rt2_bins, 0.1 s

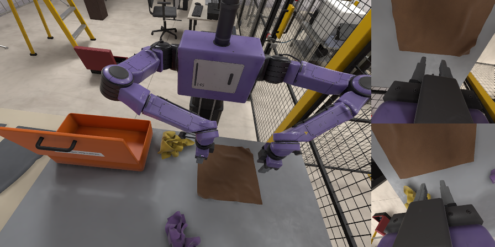R 380 -18 968, -3 0 -100, 100 -1 -3, 35. L 380 256 968, -3 0 -100, -100 0 3, 37. Base. Camera 748 -62 1657, -62 -5 -78, -14 99 4

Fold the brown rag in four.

0 142 127 128 128 127 130 152 143 131 128 128 127 129 156 128 128 128
